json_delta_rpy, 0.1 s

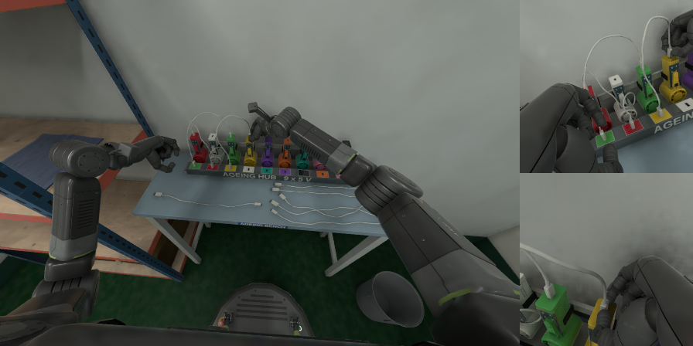R 649 76 149, 6 57 -82, 100 -1 7, 1, tips 19 35 106, 19 57 108, 7 45 62, -10 44 55, -22 42 51. L 464 291 189, 21 -38 -90, -97 3 -24, 13, tips 18 -28 107, 18 -67 108, 6 -44 74, -10 -40 67, -21 -39 60. Base. Camera 90 6 580, 65 4 -76, 5 -100 0

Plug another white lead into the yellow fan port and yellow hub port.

{"right": {"grip": 0.00}}
